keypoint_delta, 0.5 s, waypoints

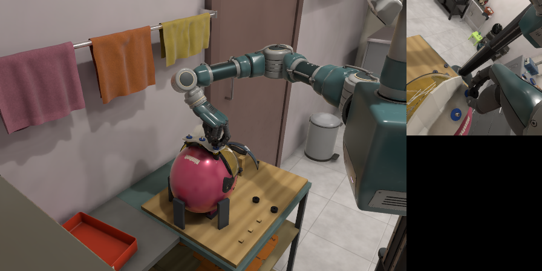R 40 548 922, -1 100 0, 91 1 -40, 18, tips 15 30 124, 24 62 125, 6 66 125, -10 43 56, -22 41 51. Base. Camera 1639, 0 50 87, 100 0 0

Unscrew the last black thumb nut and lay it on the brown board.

R502500500513499495486499507t500510497i499495499m500492498r500500500l500500500 B500500500
